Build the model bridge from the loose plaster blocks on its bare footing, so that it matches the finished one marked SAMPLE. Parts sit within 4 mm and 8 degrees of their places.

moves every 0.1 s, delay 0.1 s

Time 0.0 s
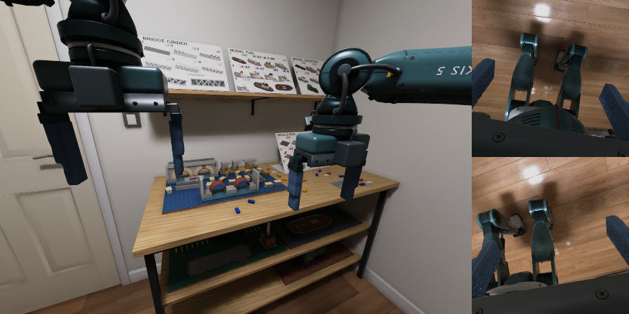C516 R537545314500600500597500525110e598500273 L461525297500600499597500525110e410487243 E485516

hold
R500499500 L500499500
R500495500e500495500 L500495500e500495500
R500489500e500489500 L500489500e500489500
R500484500e500483500 L500484500e500483500
R500480500e500480500 L500480500e500480500
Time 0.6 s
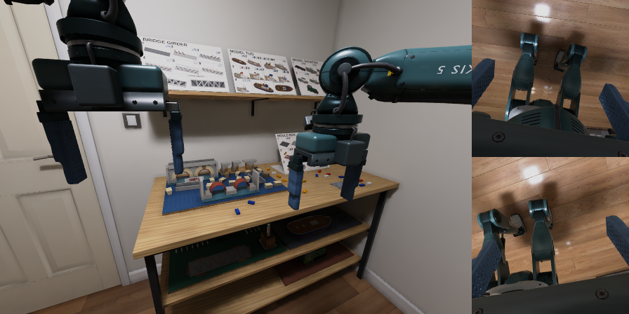C516 R537545314500600500597500525110e598500273 L461525297500600499597500525110e410487243 E485516

R500476500e499478500 L500476500e501478500
R500474500e499478499 L500474500e501478500
R500476500e499478500 L500476500e501479500
R500479500e500479500 L500479500e500479500
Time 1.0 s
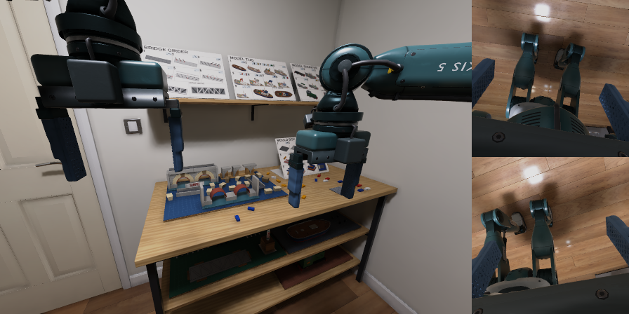C516 R537543314500600500597500525110e597498272 L461523297501600499597500525110e411485243 E485516

R500480500e500479500 L500480500e500479500
R500479500e500479500 L500480500e500479500
R500478500e500479500 L500479500e500479500
R500480500e500479500 L500479500e500479500
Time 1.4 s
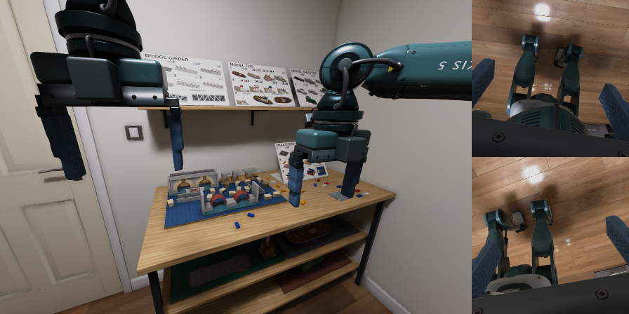C516 R537543314500600500597500525110e597498272 L461524297500600499597500525110e411485243 E485516

R500480500e500479500 L500479500e500479500
R500479500e500479500 L500479500e500479500
R500479500e500479500 L500480500e499479500
R500479500e500479500 L500480500e499479500
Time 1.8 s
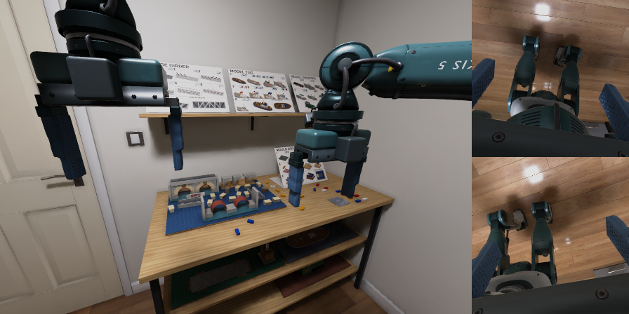C516 R537543314500600500597500525110e597498272 L461523297500600499597500525110e411485243 E485516

R500479500e500479500 L500479500e500479500
R500480500e500480500 L500479500e500479500
R500479500e500479500 L500479500e500479500
R500479500e500479500 L500479500e500479500
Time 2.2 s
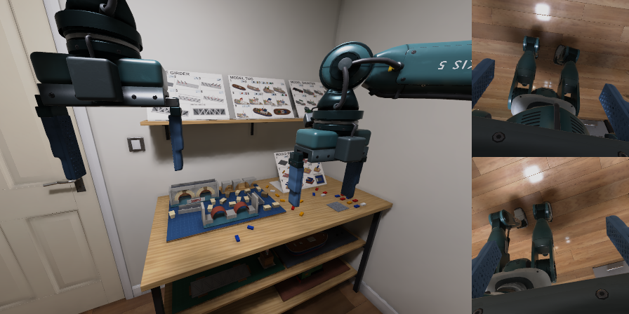C516 R537543314500600500597500525110e597499272 L461524297500600499597500525110e411486243 E485516

R500479500e500479500 L500479500e500479500
R500480500e500480500 L500480500e500479500
R500480500e500480500 L500480500e500480500
R500482500e501481500 L500482500e499480500
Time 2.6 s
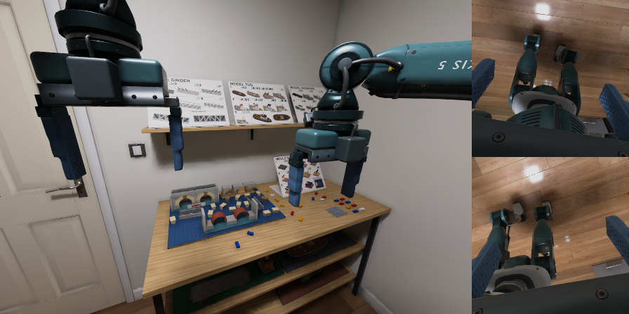C516 R537543314500600500597500525110e597498272 L461524297500600499597500525110e411485243 E485516

R500486500e501481501 L500486500e498480500
R500491500e501487501 L500491500e498486500
hold
hold
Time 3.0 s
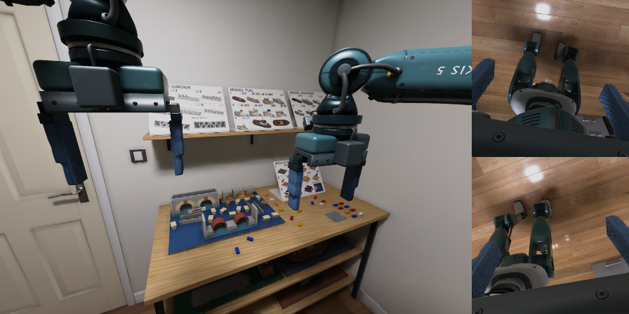C516 R537545314500600500597500525110e598500273 L461525297500600499597500525110e410487244 E485516

hold
hold
L494505497
L486512493
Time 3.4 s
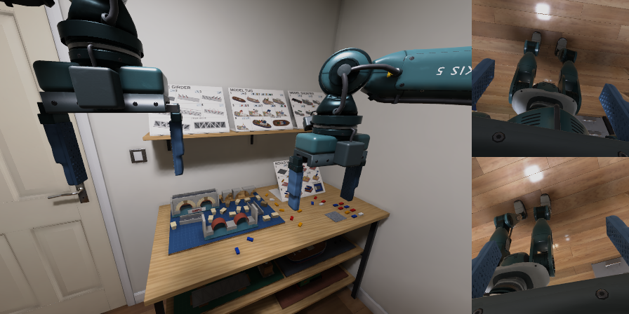C516 R537545314500600500597500525110e598500273 L461525297500600499597500525110e410487243 E485516

L477518489
L472523487e472509484
L469527485e468512483
L467528484e462521487
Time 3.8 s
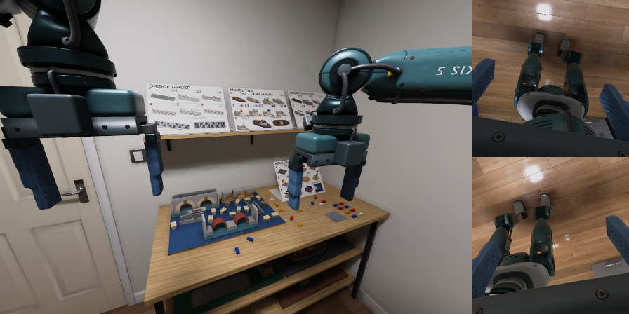C516 R537545314500600500597500525110e598500273 L450534293500600499597500525110e397491237 E485516

L465529483e461526487
L465530484e466526483
L466530483e470525480
L466529483
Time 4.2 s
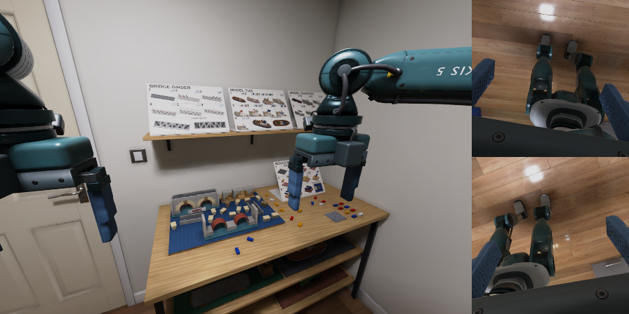C516 R537545314500600500597500525110e598500273 L437545286501600500597499525110e385500232 E485516

L466529483e469535482
L465530483
L465530484
L466529483
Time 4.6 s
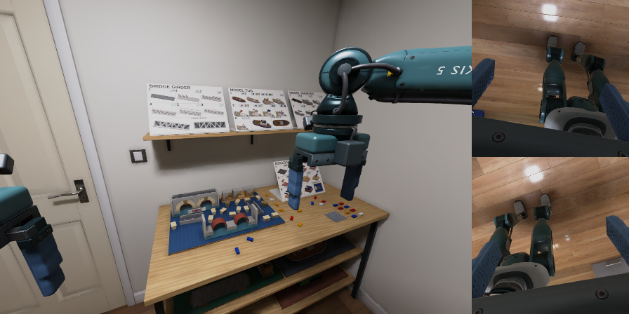C516 R537545314500600500597500525110e598500273 L421560278501600500597499525110e369518221 E485516

L470527485
L474523487
L480517490
L486512493
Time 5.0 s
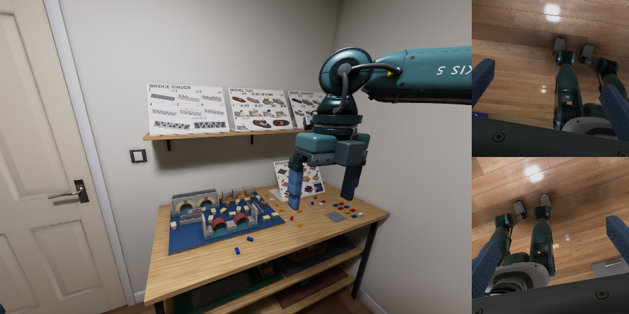C516 R537545314500600500597500525110e598500273 L409570273501600500597499525110e364530214 E485516

L493506497
hold
hold
hold
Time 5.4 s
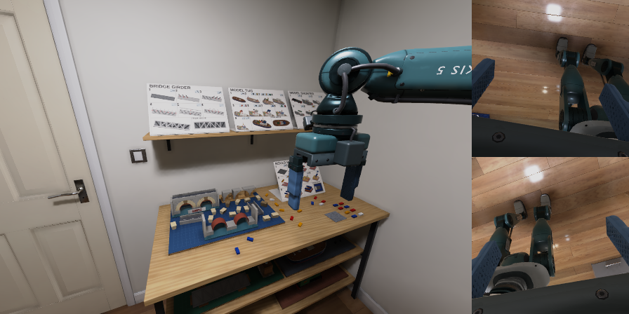C516 R537545314500600500597500525110e598500273 L405573271500600500597500525110e363535210 E485516

hold
hold
R499501500500501501500
R497502501500501503500
R495502502500502506500e505503498
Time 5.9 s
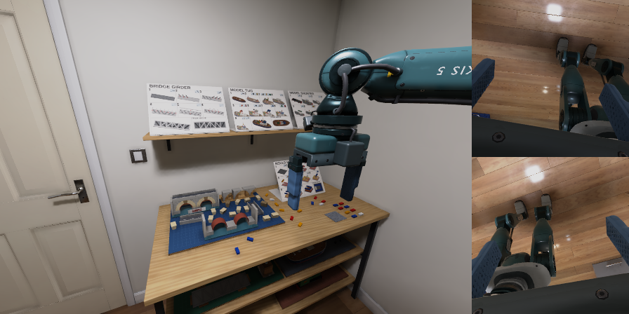C516 R536545314498600500597502524110e598500273 L405573271500600499597500525110e363534211 E485516

R494503503500503509500e507504496
R492504503500505511500e509505495
R489504504500506514500e510508496
R487503506500507516500e511509495
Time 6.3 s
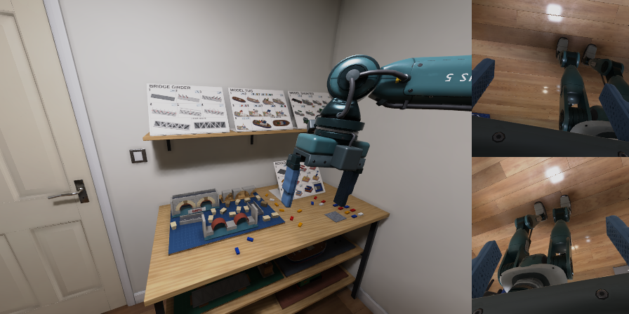C516 R532547316482598501597518518110e602503271 L405573271500600500597500525110e363535211 E485516

R485502507500508518500e512511495
R484500508500509521500e514513494
R483498510499511523500e515515494
R482495512498512525500e515517494
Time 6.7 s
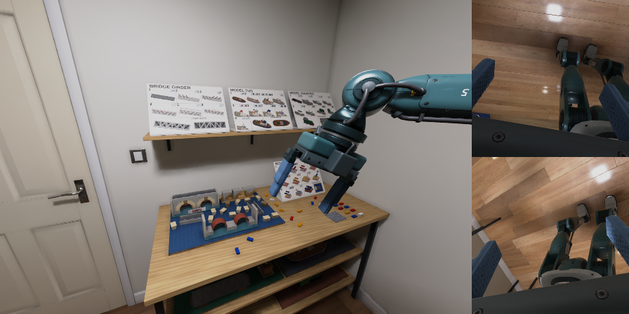C516 R526548319458591504591542507110e606507269 L405573271500600499597500525110e363535211 E485516

R482492514498514527500e516519494
R484489517498515528500e517521494
R487485519497516530500e516523495
R490483522495518531500e515526496
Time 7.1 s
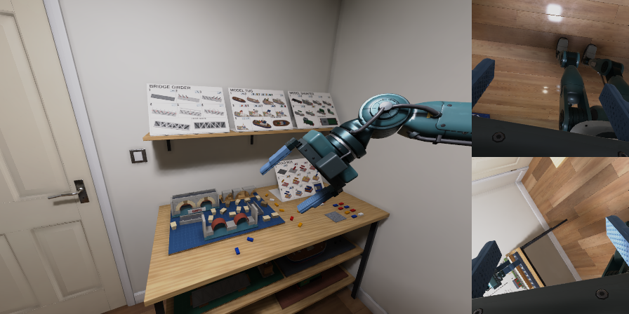C516 R519544325427567513566574488110e612514267 L405573271500600500597500525110e363535211 E485516

R494481525494519532500e514527496
R498480527493520533500e513528497
R504481529491521534500e512530498
R510484531490522534500e511532499
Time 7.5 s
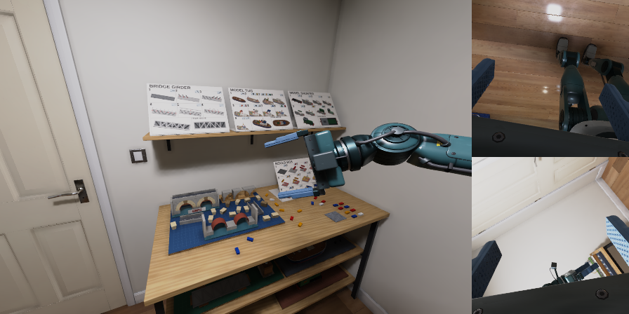C516 R517536336410529532518593467110e618525265 L405573271500600499597500525110e363535211 E485516

R516488533488522533500e509533501
R520494533486522532500
R523502533485523531500
R525511531483523530500
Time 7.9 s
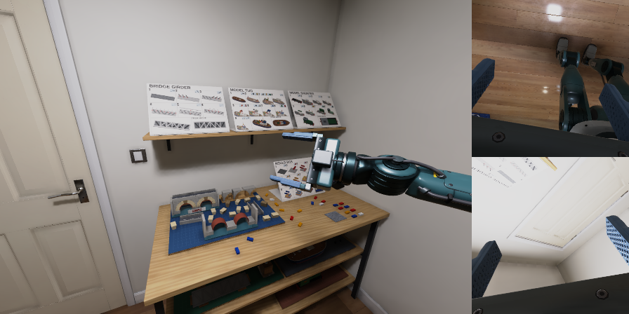C516 R524531350419495559461579453110e622539266 L405573271500600500597500525110e363534211 E485516

R526520528481522529500
R524528524480522527500e500534509
R521536519479521524500e496534511
R517543513478520521500e495530511
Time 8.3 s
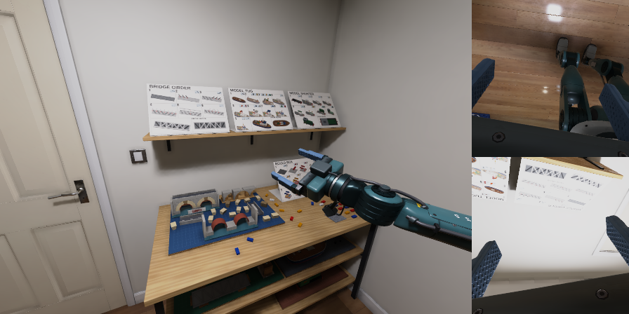C516 R534542361447487584420540455110e623554269 L405574271500600500597500525110e363535210 E485516

R513549508477519518500e493529512
R509551502477517515500e490527513
R506554497477516513500e489527513
R504554494477516510500e488528514
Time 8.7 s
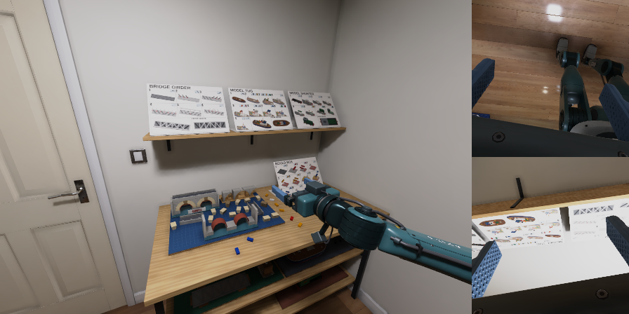C516 R538565364474511596403500474110e618569275 L405573271500600499597500525110e363535211 E485516

R503553493478515506500e484530515
R503552494478514502500e481532515
R504551495478512499500e478534513
R504548495479510498500e478534509
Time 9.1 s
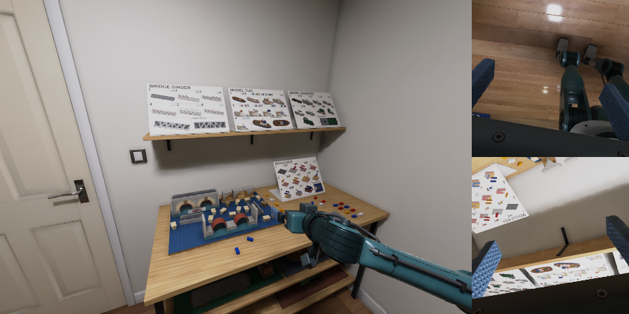C516 R539587361492541591401490496110e611582281 L405573271500600500597500525110e363534211 E485516

R502544493480508497500e478532507
R500541490480506497500e478528506
R499537488481504498500e480525503
R497532487483503498500e481523501
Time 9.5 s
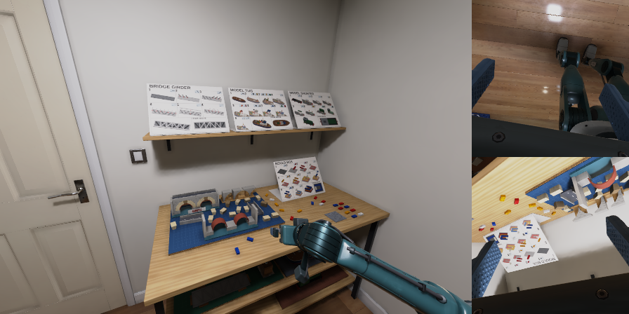C516 R540605357502566575400494507110e602594283 L405573271500600499597500525110e363534211 E485516

R496528487485502498500e482519501
R496524487487501498500e485516500
R496519488489500499500e488513500
R496514490491500499500e490510500
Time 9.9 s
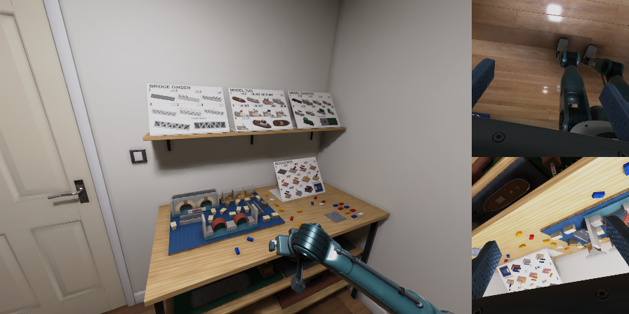C516 R538615352505578562400498509110e597600283 L405573271500600499597500525110e363534211 E485516

R497510493494500499500e493507500
R499506496496500500500e496504499
R500503498498500500500
R500500500
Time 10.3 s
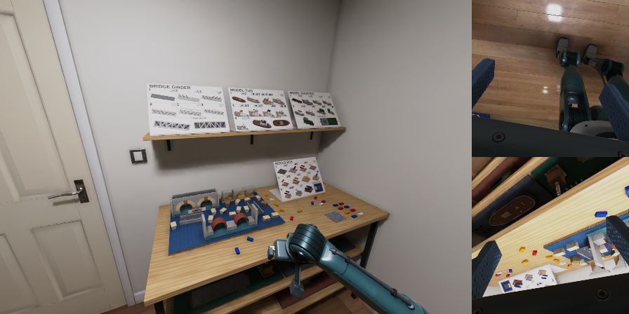C516 R537619350505583556400500509110e593604283 L405573271500600500597500525110e363535211 E485516

hold
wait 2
B502498501
B506495504
B511490508
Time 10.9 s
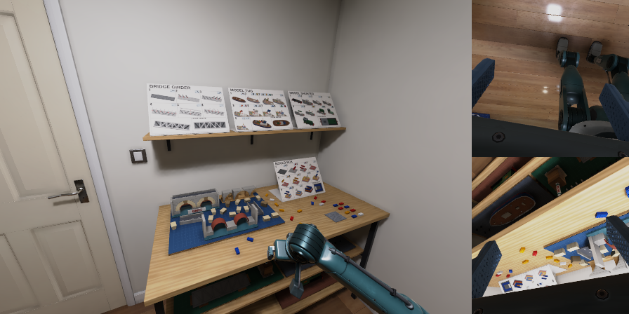C516 R537619350505583556400500509110e593604283 L405573271500600500597500525110e363535211 E485516

B516485512
B521480515
B525477518
B529473521
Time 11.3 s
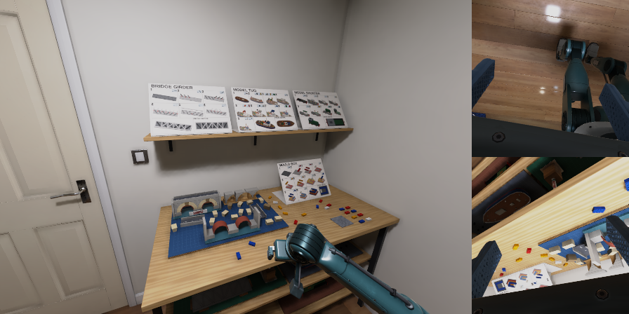C516 R537619350505583556400500509110e593604283 L405573271500600500597500525110e363535211 E485516

B533470523
B536468525
B538466527
B539465528
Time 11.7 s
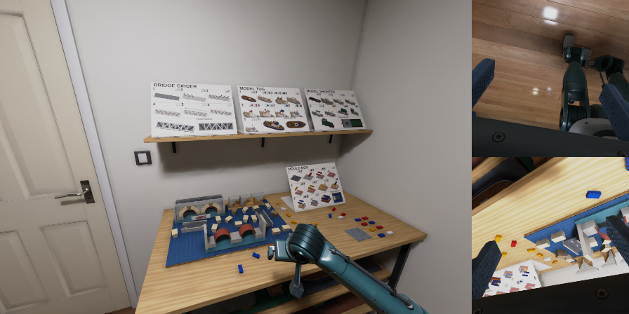C516 R537619350505583556400500509110e594604287 L405573271500600500597500525110e364535212 E485516

B540464529
B541463529
B541463529
B540464529
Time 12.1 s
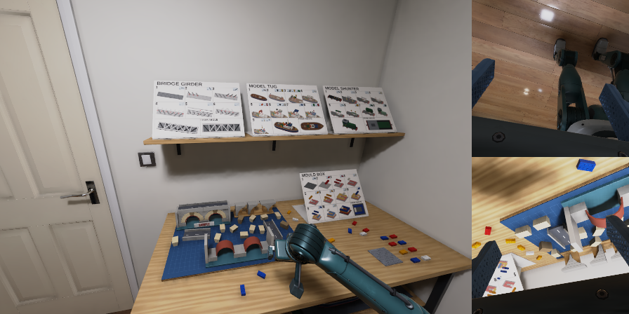C516 R537619350505583556400500509110e594604287 L405573271500600500597500525110e365535212 E485516

B539466528
B537467526
B533470523
B530473521
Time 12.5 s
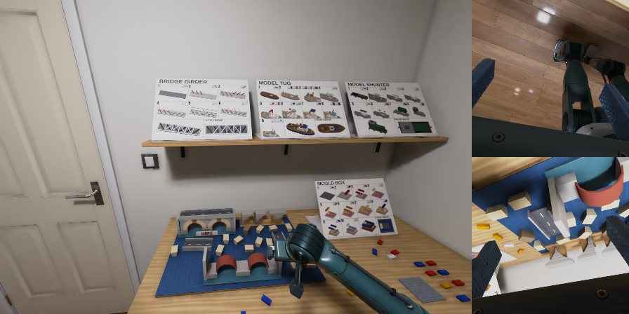C516 R537619350505583555400500509110e594604286 L405573271500600499597500525110e364535211 E485516

B526476519
B522479516
B517484513
B513488509
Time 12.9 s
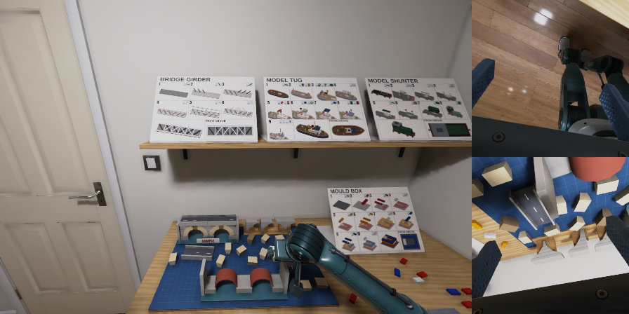C517 R537619350505583555400500509110e593604283 L405573271500600499597500525110e363534210 E485516

B508493506
hold
hold
hold
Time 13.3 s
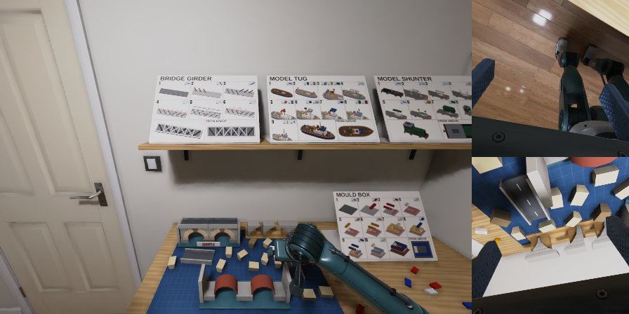C517 R537619350505583555400500509110e593604283 L405573271500600499597500525110e363534210 E485516

E496510
E488536
E476569
E466597
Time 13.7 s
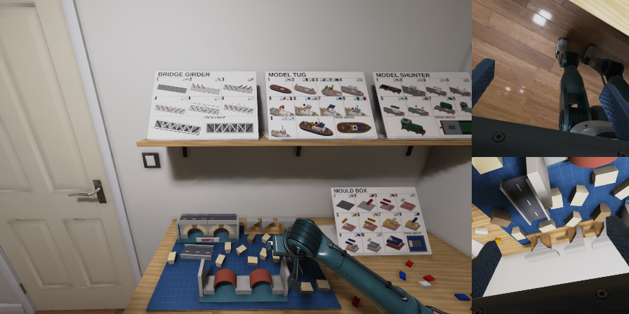C521 R534617351504583556400500507110e592602285 L404571268500600499596500527110e363533207 E484521

E462608
E466598
E477569
hold
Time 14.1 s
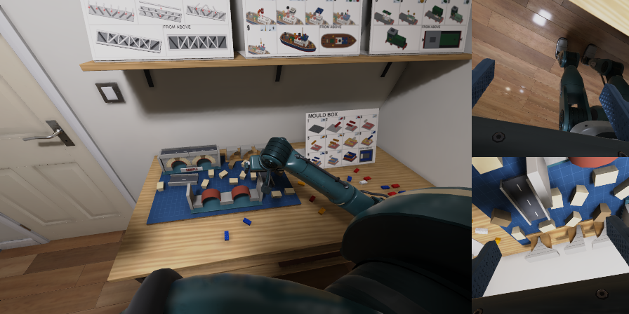C545 R515606357496583556400500492110e581591301 L399560256500600500591500541110e367522190 E475545

hold
hold
hold
hold
